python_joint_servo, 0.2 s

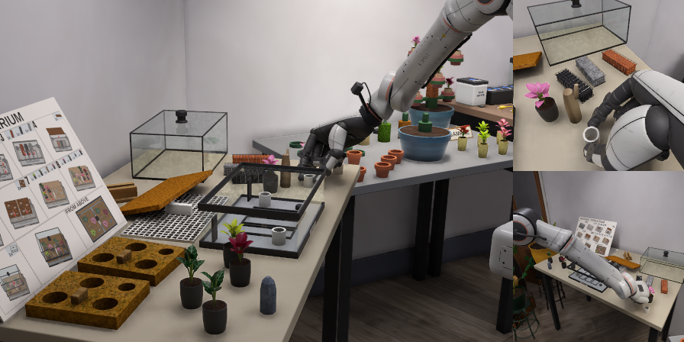R joints 20 56 77 55 46 -65, 792 -59 25, -4 58 -82, 99 -7 -9, 3, tips 20 45 177, 32 88 179, 8 52 100, -13 48 93, -28 48 86. Torso joints 514. Base. Camera -283 1081 526, 71 -63 -30, -66 -75 0
arm.servo_j([0.341, 0.972, 1.347, 0.961, 0.798, -1.140])
arm.gripper.move(0.003)
arm.move_thumb(0.020, 0.045, 0.177)
arm.move_index(0.032, 0.088, 0.179)
arm.move_middle(0.008, 0.052, 0.100)
arm.move_ring(-0.013, 0.048, 0.093)
arm.move_little(-0.028, 0.048, 0.086)
torso.move(0.514)
base.move(0.000, 0.000, 0.000)

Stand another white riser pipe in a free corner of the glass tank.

arm.servo_j([0.340, 0.947, 1.356, 0.942, 0.805, -1.121])
arm.gripper.move(0.000)
arm.move_thumb(0.021, 0.049, 0.176)
arm.move_index(0.031, 0.085, 0.179)
arm.move_ring(-0.014, 0.048, 0.093)
arm.move_little(-0.027, 0.049, 0.086)
